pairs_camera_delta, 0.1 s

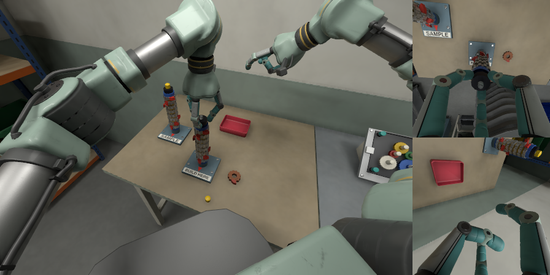R 175 -230 561, -47 13 87, -47 -87 -13, 55, tips 0 28 102, 34 19 147, -35 20 147. L -13 -56 498, -1 71 71, 98 -14 14, 31, tips 0 22 146, 21 -12 146, -21 -12 147. Base. Head -22 45. Camera 550, 0 -70 -71

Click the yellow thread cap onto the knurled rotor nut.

R: position x=+0 y=+0 z=+0 grip=+1 thumb thumb_x=+0 thumb_y=+0 thumb_z=-1 index index_x=+0 index_y=+0 index_z=+0 middle middle_x=+0 middle_y=+0 middle_z=+0 | L: position x=+0 y=+0 z=+0 rotation rx=+0.0 ry=+0.0 rz=-0.1 grip=+4 thumb thumb_x=+0 thumb_y=+3 thumb_z=+0 index index_x=+2 index_y=-1 index_z=+0 middle middle_x=-2 middle_y=-1 middle_z=+0 | base forward=+0 left=+0 turn_left=+0.0 | head pan=+0.2 tilt=+0.0
